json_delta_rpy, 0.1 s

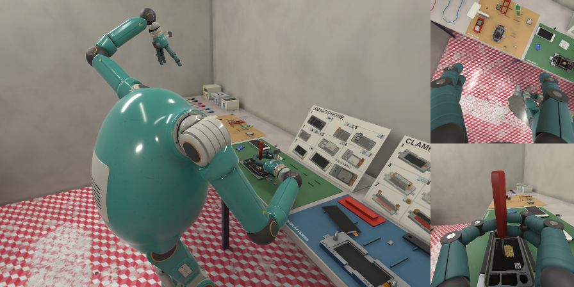R 473 -16 93, 22 98 3, 98 -21 -2, 10, tips 0 -15 130, 12 12 129, -12 12 129. L 311 500 478, 42 5 -91, 14 -99 1, 126, tips 0 75 145, 12 -74 147, -12 -74 147. Base. Camera -296 -726 626, 53 74 -42, 81 -59 -2

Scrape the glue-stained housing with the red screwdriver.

{"right": {"position": {"x": 2.5, "y": 6.5, "z": 1.0}, "grip": 0.00}}
